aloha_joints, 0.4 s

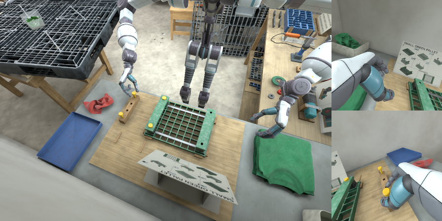R joints -23 64 -1 121 12 -21 107, 495 -363 888, 37 64 -67, 86 -51 -1, 23, tips 21 28 154, 22 88 155, 9 54 93. L joints 52 93 -77 121 4 -16 137, 544 414 992, 32 -63 -71, -89 -46 1, 60, tips 21 -18 153, 30 -98 155, 6 -99 155. Torso joints 556. Base. Camera 1027 136 1726, -48 -23 -85, -37 93 -5
[0.915, 1.620, -1.343, 2.115, 0.073, -0.271, 2.392, 0.51, 0.021, -0.018, 0.153, 0.030, -0.098, 0.155, 0.006, -0.099, 0.155, -0.403, 1.114, -0.026, 2.114, 0.206, -0.364, 1.871, 0.20, 0.021, 0.028, 0.154, 0.022, 0.088, 0.155, 0.009, 0.054, 0.093, 0.556, 0.000, 0.000, 0.000]

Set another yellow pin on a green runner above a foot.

[0.915, 1.620, -1.343, 2.114, 0.072, -0.270, 2.393, 0.51, 0.021, -0.017, 0.153, 0.030, -0.097, 0.155, 0.006, -0.099, 0.155, -0.401, 1.113, -0.027, 2.117, 0.202, -0.371, 1.868, 0.16, 0.021, 0.032, 0.154, 0.022, 0.085, 0.155, 0.009, 0.054, 0.093, 0.556, 0.000, 0.000, 0.000]
